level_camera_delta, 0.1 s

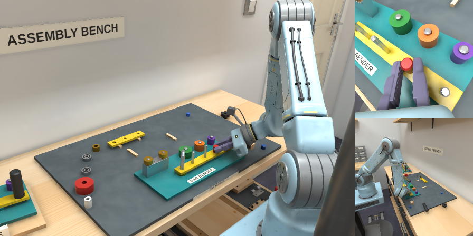R 162 565 947, -87 49 3, 4 1 100, 16. Base. Camera 622, 2 44 90, 100 -5 0

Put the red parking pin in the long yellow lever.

R500501502500501499492 B500500500
